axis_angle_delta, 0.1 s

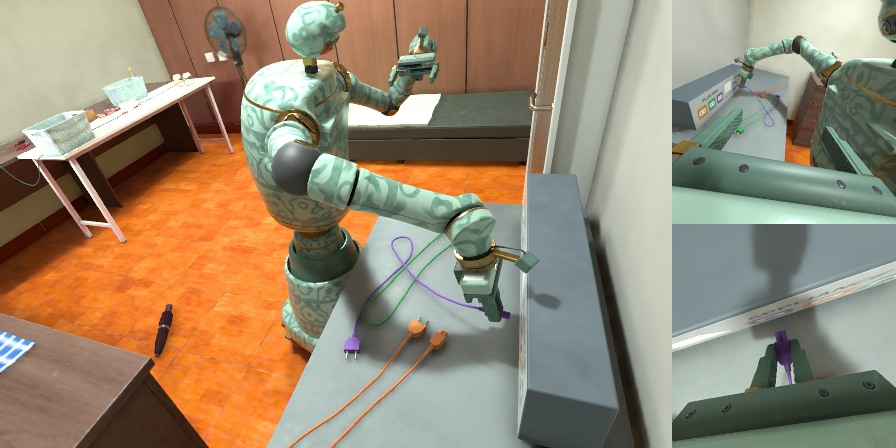R 543 -532 871, 26 -6 -96, -25 -97 -1, 20. L 367 129 1120, -14 -97 -19, -99 15 0, 110. Base. Camera 456 -1057 1465, -28 77 -57, 96 21 -18

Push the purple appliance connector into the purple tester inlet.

right position: 1.2 0.0 -0.3; rotation: -0.05 -0.12 0.99 4.0; gripper: 0.0
left position: 0.0 0.0 0.0; rotation: -0.87 -0.32 -0.36 0.1
base: 0.0 0.0 0.0
